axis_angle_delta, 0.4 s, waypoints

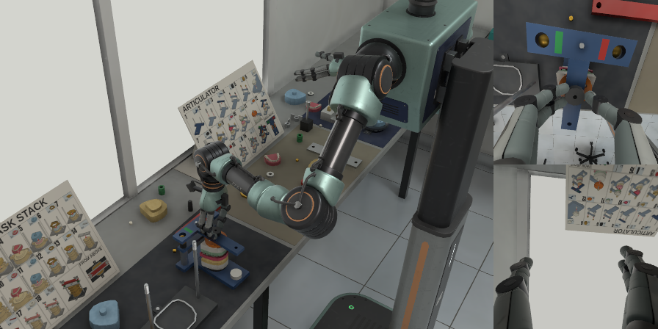R 474 -244 1135, 97 4 -25, -7 99 -12, 126, tips 0 -75 146, 12 74 147, -12 74 147. L 361 423 953, 0 0 -100, 2 -100 0, 24, tips 0 22 146, 12 -18 147, -12 -21 147. Base. Camera -378 1319 2019, 47 -66 -59, -82 -58 0

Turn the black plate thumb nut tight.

right position: 0.0 0.0 0.0; thumb: 0.0 0.0 0.0
left position: -0.1 -0.1 -0.7; rotation: -0.01 0.01 -1.00 8.1; gripper: 0.4; thumb: 0.0 -2.6 -1.1; index: 0.0 1.8 -0.8; middle: 0.0 2.1 -0.8
